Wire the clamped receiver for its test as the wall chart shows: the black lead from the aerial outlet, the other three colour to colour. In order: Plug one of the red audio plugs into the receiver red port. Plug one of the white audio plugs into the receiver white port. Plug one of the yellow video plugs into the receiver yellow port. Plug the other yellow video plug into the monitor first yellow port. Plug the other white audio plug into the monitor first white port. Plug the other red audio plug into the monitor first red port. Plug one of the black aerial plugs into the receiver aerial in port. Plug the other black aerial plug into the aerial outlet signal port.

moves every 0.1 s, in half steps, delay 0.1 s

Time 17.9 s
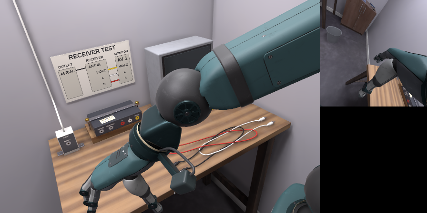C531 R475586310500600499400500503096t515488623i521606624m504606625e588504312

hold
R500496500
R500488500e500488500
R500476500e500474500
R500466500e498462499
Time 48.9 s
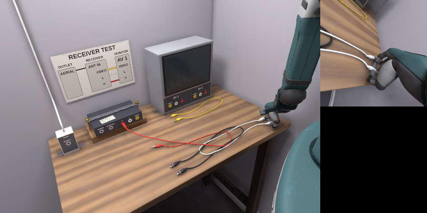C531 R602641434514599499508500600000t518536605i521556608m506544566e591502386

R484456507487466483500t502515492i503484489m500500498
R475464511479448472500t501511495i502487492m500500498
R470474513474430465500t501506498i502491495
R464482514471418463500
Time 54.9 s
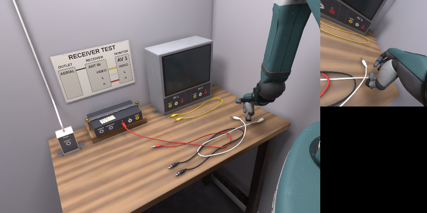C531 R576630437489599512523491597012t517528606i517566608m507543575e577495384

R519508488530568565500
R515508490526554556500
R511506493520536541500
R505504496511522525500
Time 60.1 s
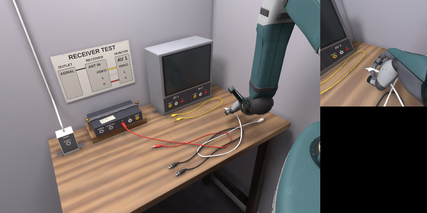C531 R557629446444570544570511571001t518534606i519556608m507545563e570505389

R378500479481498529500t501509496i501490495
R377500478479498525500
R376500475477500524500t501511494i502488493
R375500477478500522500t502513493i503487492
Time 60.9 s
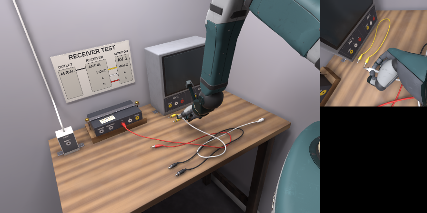C531 R505628437422557526560554559001t518534606i519555608m507545563e542500381

R376500475475506511500
R376498475475508511500
R379500477477508508500
R388502482478508506500
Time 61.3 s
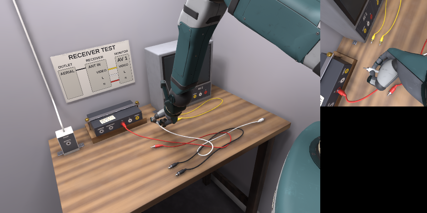C531 R479628432418554520557569545001t518535606i519555608m507545563e529502375

R408506492482508504500
R435510505489506503500
R460514514
R478512515t503517490i504483488
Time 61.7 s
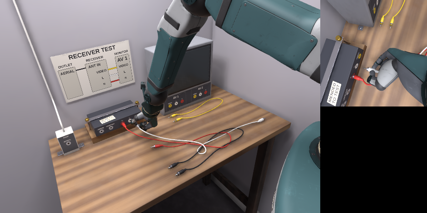C531 R461630432418554519557575534001t518535606i519555608m507545563e520507372

R491508508500500500500t502513493i503487491m500500499
Rt502509496i502490494
Rt502508496i502491495
hold
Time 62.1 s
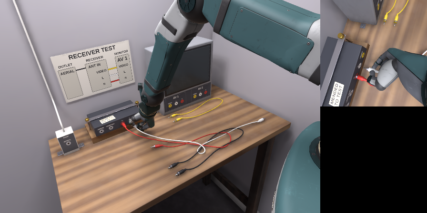C531 R459632433418554519557575534001t518534606i519555608m507545562e519510372

hold
R499498506502506505500
R497498510503512511500
R494498510503510511500
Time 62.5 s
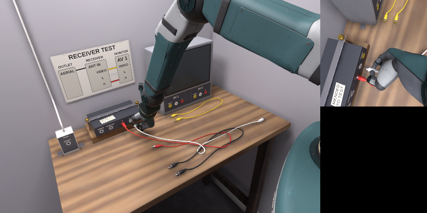C531 R459631434417552521556576533001t518534606i519555609m507545562e519510372

R494498510502506508500
R495498509
R498500508
R495500509500502500500t501509496i501490494
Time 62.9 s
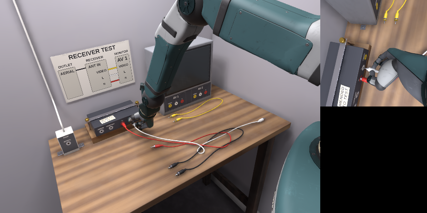C531 R458631436416548526554578532001t518534606i519555609m507545562e519512373

R495500509t502511494i502488492m500500501
Rt503513493i503487491
Rt503515492i503485490
Rt504517491i504484489
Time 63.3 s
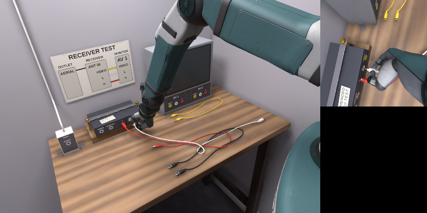C531 R458631436416548526554578531001t517535606i519555608m507545563e519512373

R494500506t504519489i504482487
hold
R497500501
R501500494
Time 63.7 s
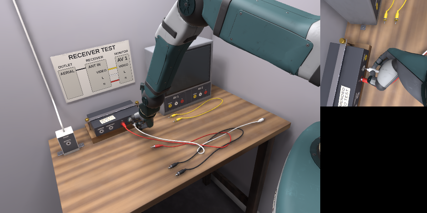C531 R458631436416548526554578531001t517535606i519555608m507545563e519512373

R505500487500498500500
R509500484t503517490i504483488
Rt503513493i503487491m500500499
R502500497t502509496i502491494
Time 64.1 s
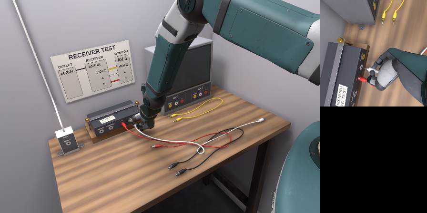C531 R459631434416548526554578532001t518534606i519555608m507545563e519511372

Rt501508496i502491495
hold
hold
R497500505499496497500
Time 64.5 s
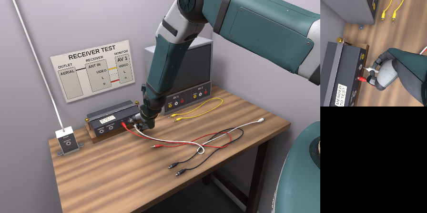C531 R459631434416548526554578532001t519534606i519555608m507545562e519510372

R493500508499494493500
R493500508498494495500
R493500508
R496500507
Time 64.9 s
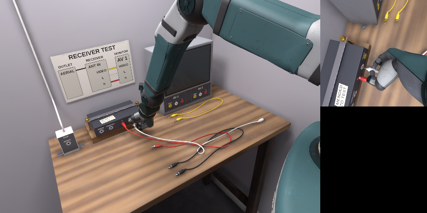C531 R458631435417551522555576533001t518534606i520555608m507545562e519511373

R496500507
R496500507
R495500509t502510495i501489493m500500501
Rt503512494i502487492
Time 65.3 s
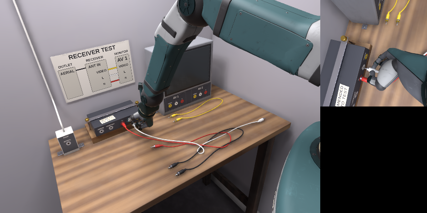C531 R457631436417551522556576533001t517534606i520555608m507545562e519512373

Rt503514493i501485490
Rt505516492i500483488
R498500503500500500500t505518490i503483487
Ri504482487
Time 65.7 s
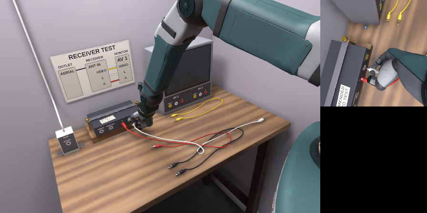C531 R457631437417551523555576533001t518535606i519555608m507545563e519512373

Rt503515492i504485490m500500499
Rt503514493i503486491
Rt503513493i503487491
R499498502t502511495i502488493
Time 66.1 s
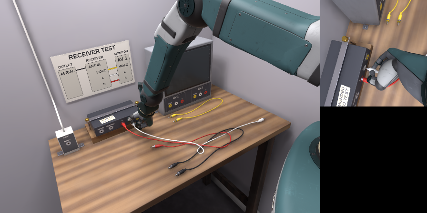C531 R457631437417551523555576533000t518535606i519555608m507545562e519513373

R497498505t502508496i502491494
R491496511t502509496i502490493
R490494513t502511494i501487491
R490494513t502513493i500485489
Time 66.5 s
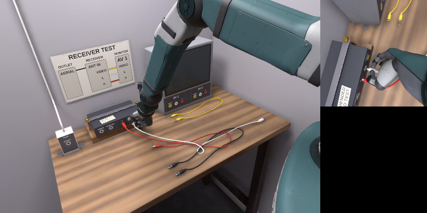C531 R457631438417551523556576533001t519535606i524556609m507545562e519513373

R490494510t503515492i499484489
R491498508t504517490i503483489m500500501
R491498508t503519488i504482488
R490496510
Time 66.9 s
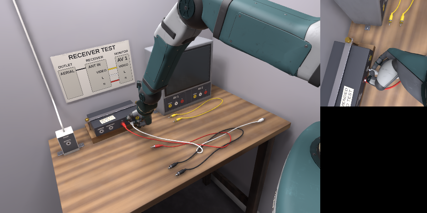C531 R456631439417551522556576533002t519534607i519556607m507545562e519514374

R490496513
hold
R491498511
R491498511
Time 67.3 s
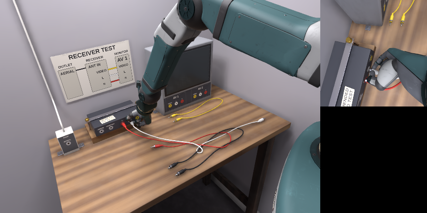C531 R456631440417551523556576533001t518534606i519556608m507545563e519514374

R490498510
hold
R490496510
hold
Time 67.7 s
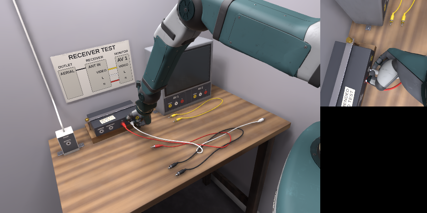C531 R455631440417551523556576533001t518534606i519556608m507545563e519515374

hold
R490496510
hold
R490494510
hold
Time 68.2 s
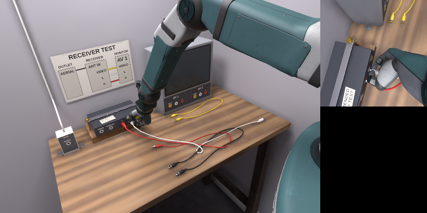C531 R455631440417551523556576533001t518535606i519556608m507545563e519515374

R490494513
R491496511
hold
R492498507
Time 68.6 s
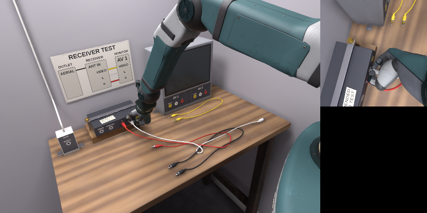C531 R455631441417551523556576533001t517535606i518556608m507545563e519515374

hold
hold
R491496508
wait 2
Rt502510495i502489494
Rt500501500i500499500
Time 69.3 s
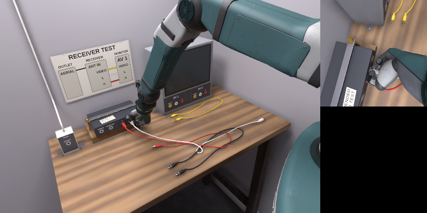C531 R455631441417551523556576533001t517535606i518556608m507545563e519515374

Rt500498500i500502500
Rt500495501i499504499
Rt500492502i499508500m500499502
Rt500496500i499508500m500499506
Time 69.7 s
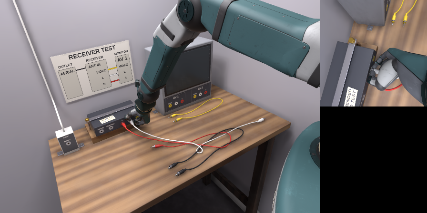C531 R454630441417551523556576533004t517533606i518559608m507545563e518515374

Rt501498500i499508500
Rt501499500m500500506
R499500502m500500502
R502500497499498497500t501501500i500500501m500500505
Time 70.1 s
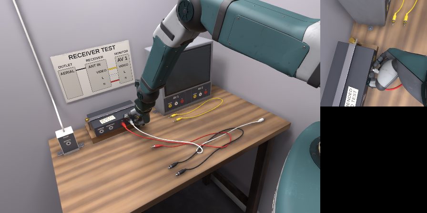C531 R454630441417551523556576533011t516529606i517567607m507544569e518515374

R505502491497496494500t501504499i500495499m500500502
R508504486496494491500t501508497i501492497m500500499
R508502486498492492500t501508497i501492497m500500497
R507502488497494494500t500497502i500501502m499500502
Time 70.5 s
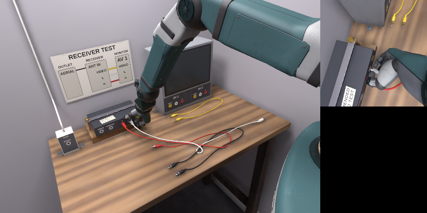C531 R455631440418554519557575533006t518533605i518563606m507544572e519514374

R505502491498496496500i499504503m500499503
Rt499493502
Rt500497500m500500502
Rt500499500
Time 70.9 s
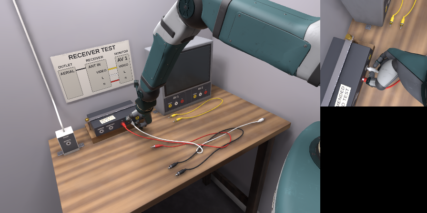C531 R456631438419557516559573534008t518531606i518564608m506543573e519513374

hold
hold
R498500499t500505500i501495500
R498502499
R498502499i500495500
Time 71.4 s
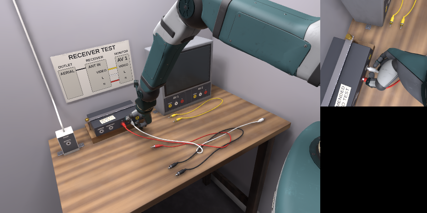C531 R456631438419557516559573534009t517530607i518564608m506543574e519513373

Rt500502500i500495500
Ri500495500
Rt500496500i500497500
Rt501504497i502494496m500500499
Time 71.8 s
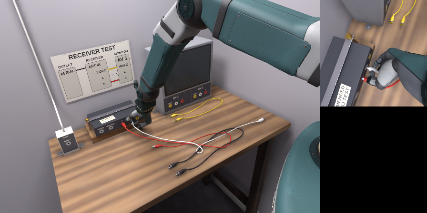C531 R456631438419557516559573534002t517534607i518558609m506543574e519514373

Rt502512493i503488492m500500497
Rt502518490i503484489
Rm500500497
Rt501517491i502482488m500500497
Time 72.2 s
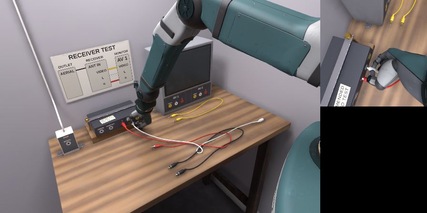C531 R456632437419557516559573534000t518535605i520556608m506543572e519514373

Rm500500497
Rm500500497
Rm500500497
hold
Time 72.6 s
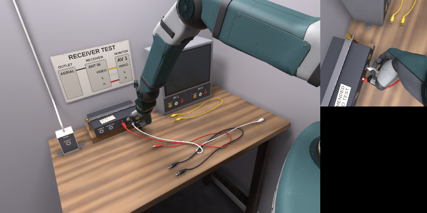C531 R456632438419557516559573534000t517536606i519556608m506543568e519514373

Rm500500497
hold
hold
R497498505m500501498
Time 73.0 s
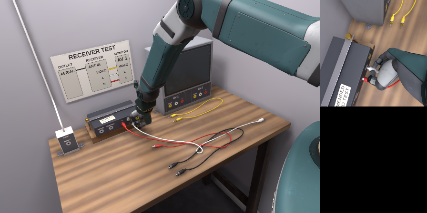C531 R456631438419557516559573534000t517536606i519556608m506543564e519514373

R495498509
R493496512
R492494514
R489494515
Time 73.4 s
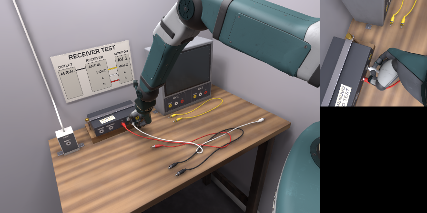C531 R456631438420557516559573534000t516536605i519557608m506544563e519514374

hold
R489494515
hold
R493496512
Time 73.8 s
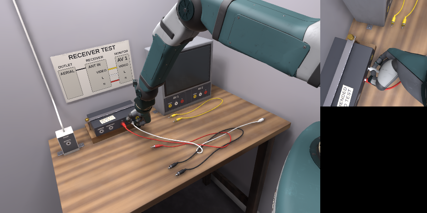C531 R455631439420557516559573534000t516536605i519557608m506544563e519515374

hold
R490496513
hold
R490496513
hold
R490496513
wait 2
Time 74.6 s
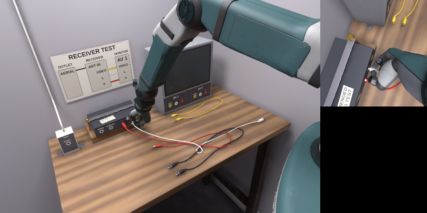C531 R455631439420557516559573534000t515536605i519557608m506544563e518515374

R492496509
R493496508
R495496504
R498496499
R501498498
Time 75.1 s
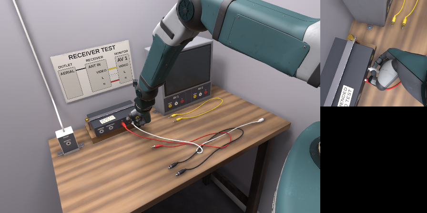C531 R455631439420557516559573534000t515536605i519557608m506544563e519515374

R502498497
hold
hold
Rt502513493i503486491
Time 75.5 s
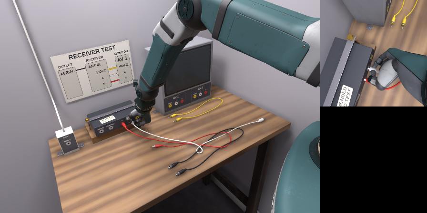C531 R456631439419557516559573534000t517536606i519557608m506544563e519514374

Rt501504498i501495498
Rt500499500i500501500
Rt500496501i500503500
Rt500495501i500505499
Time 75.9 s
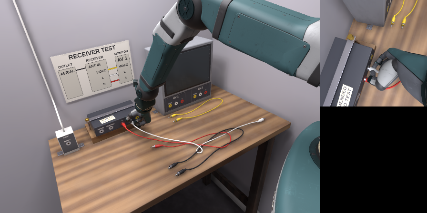C531 R456631439419557516559573534001t517535606i519558609m506544563e519514374

Rt500492501i499509499m500499505
Rt500496500i499507499m500499506
Ri499503500m500501507
Rt501500500m500500506
